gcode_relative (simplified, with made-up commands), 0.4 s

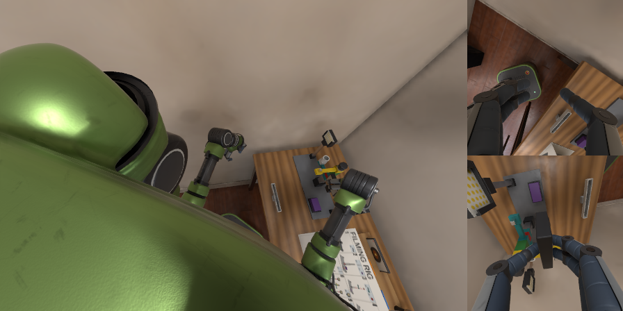R 507 -198 315, 20 17 -97, -63 78 1, 12, tips 0 -14 144, 12 15 146, -12 15 146. L 404 261 233, 0 0 -100, 93 -37 0, 46, tips 0 32 145, 12 -31 146, -12 -31 147. Base. Camera 82 36 1030, 35 25 -90, 58 -81 0

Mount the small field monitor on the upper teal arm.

T1 G91 G1 X48.8 Y-43.9 Z-6.8 A3.9 B-5.4 C2.8 S0.3
T1 M100 (thumb) 0.0 -0.5 0.9
T2 G91 G1 X0.1 Y-0.3 Z0.0 A0.0 B0.0 C0.0 S46.4
